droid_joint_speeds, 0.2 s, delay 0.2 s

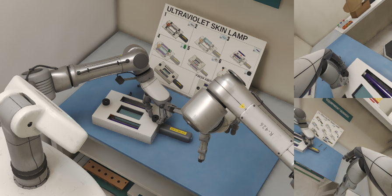R joints 73 64 -39 130 -109 102 -107, 489 -171 367, 0 0 -100, 100 0 0, 104, tips 9 -10 133, 25 112 135, 7 113 135, -11 113 131. L joints 53 36 -44 74 91 -75 -57, 701 150 74, 0 0 -100, 3 100 0, 23, tips 15 -30 134, 26 -70 135, 7 -69 135, -11 -43 66. Torso joints 815. Base. Camera -280 -513 1315, 58 42 -70, 60 -80 2

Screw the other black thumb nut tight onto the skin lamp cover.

[0.00, 0.00, 0.00, -0.01, 0.00, 0.00, -0.01, 0.00, 0.000, 0.000, 0.000, 0.000, 0.000, 0.000, 0.000, 0.000, 0.000, 0.000, 0.000, 0.000, -0.47, -0.12, 0.04, 0.65, -2.03, 0.02, 2.89, 0.74, 0.000, 0.000, 0.000, 0.000, 0.000, 0.000, 0.001, -0.006, -0.002, 0.000, 0.000, 0.000, -0.001, 0.000, 0.000, 0.00]
